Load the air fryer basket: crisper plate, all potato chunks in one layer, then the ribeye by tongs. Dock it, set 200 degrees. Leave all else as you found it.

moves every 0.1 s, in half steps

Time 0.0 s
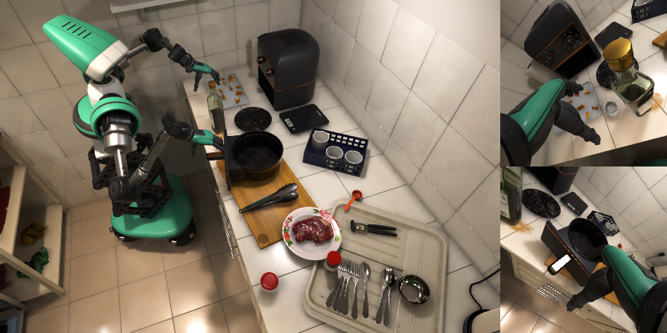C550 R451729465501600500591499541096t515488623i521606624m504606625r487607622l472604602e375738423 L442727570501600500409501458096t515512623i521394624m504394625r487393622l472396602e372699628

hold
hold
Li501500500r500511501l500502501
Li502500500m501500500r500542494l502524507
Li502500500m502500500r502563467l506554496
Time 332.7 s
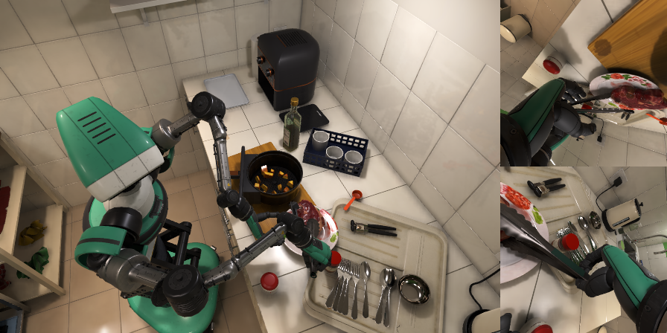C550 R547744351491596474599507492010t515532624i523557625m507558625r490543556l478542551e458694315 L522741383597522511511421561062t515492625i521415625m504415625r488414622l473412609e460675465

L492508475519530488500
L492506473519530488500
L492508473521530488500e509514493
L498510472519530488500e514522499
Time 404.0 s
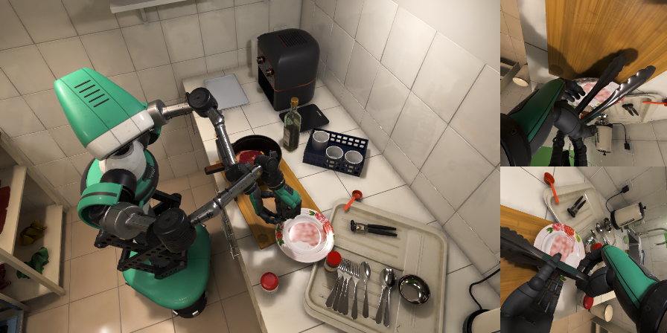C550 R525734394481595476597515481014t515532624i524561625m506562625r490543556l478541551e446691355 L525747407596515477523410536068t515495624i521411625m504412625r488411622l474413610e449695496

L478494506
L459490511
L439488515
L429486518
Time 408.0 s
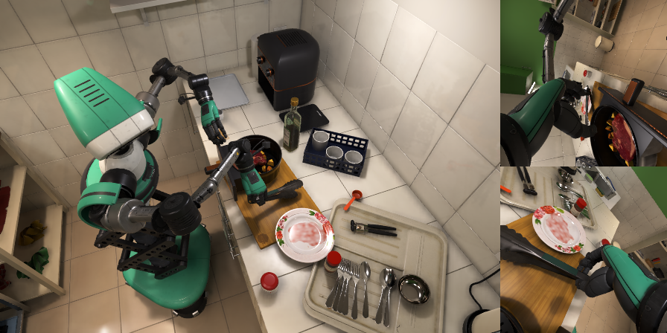C550 R502747418500600500550500413014t515532624i524560625m507561625r490543556l478541551e448687367 L465714472550585483506516599068t515495624i521411625m504412625r488411622l474413610e396704564

R474556506505512490500e504514494 L463490543474484524500
R475564494505504490500e502520480 L463490541474484524500
R481566489505500490500e502524476 L465490539476484522500
R485558491505500492500e503520486 L467490537478486520500
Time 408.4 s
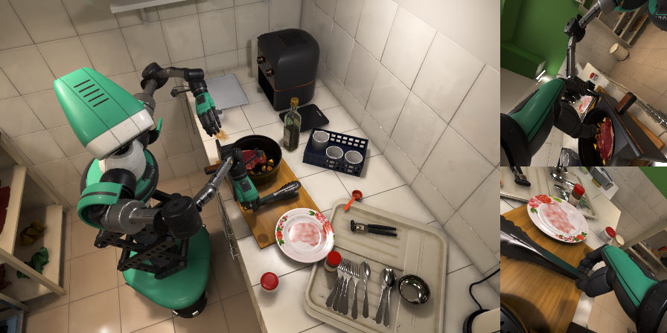C550 R498758419507600503545500411014t515532624i524560625m507560625r490543556l478541551e449691364 L458713479539588472493533594068t515495624i521411625m504412625r488411622l474413610e381711567

R490550495504500494500 L474494530483490515500
R496534498504500496500 L482496522487494511500
R498520498502500498500 L491498511
L498500502498498502500
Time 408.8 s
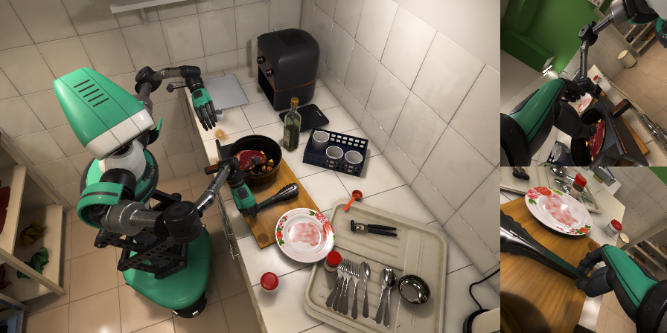C550 R496767418512599506545500411013t515532624i524560625m507560625r490543556l478541551e449694363 L452711485533587464483543589068t515495624i521411625m504412625r488411622l474413610e373715566

hold
hold
L500498500
hold
Rt502513496i499494498m499495497
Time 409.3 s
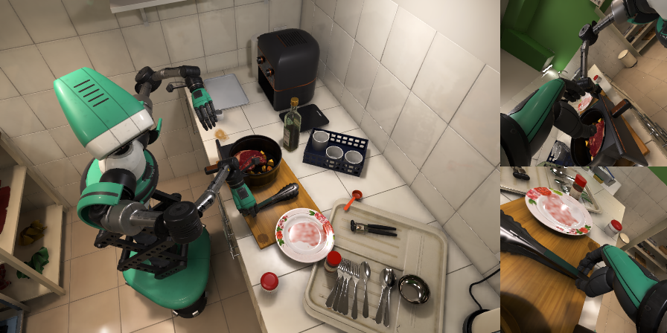C550 R496767418512599506545500411013t516532624i524560625m507559624r490543556l478541551e449694363 L452711485533587464482543588068t515495624i521411625m504412625r488411622l474413610e373715566

Rt500499500i500499500m500499500
Ri500501500m500501500
Rt500499500i500502500m500502500
Rt500499500i500503500m500503500
